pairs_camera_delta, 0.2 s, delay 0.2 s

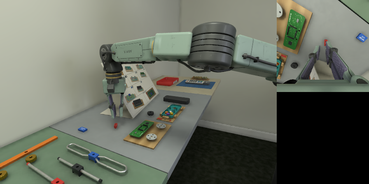R -89 87 685, 5 96 28, -100 4 6, 17. Base. Camera 342, -4 -96 -28

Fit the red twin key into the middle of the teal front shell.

position x=-11 y=+9 z=-1 rotation rx=-0.3 ry=+0.4 rz=+0.6 | base forward=+0 left=+0 turn_left=+0.0
